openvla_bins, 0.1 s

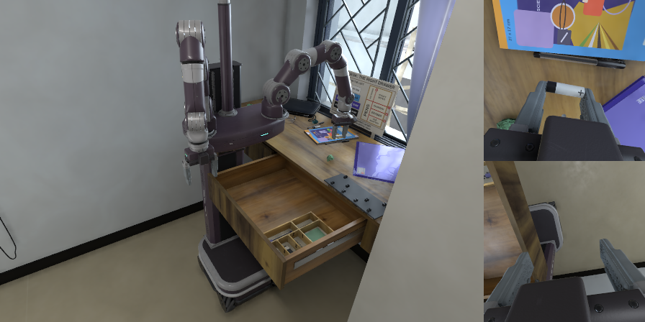R -149 58 1089, 0 85 53, -87 27 -42, 94. L 532 -137 1611, 1 84 54, 98 -10 15, 48. Base. Camera 1696, -1 -84 -54

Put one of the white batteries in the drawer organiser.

128 128 128 128 128 128 255 117 138 111 128 146 140 104 128 128 128
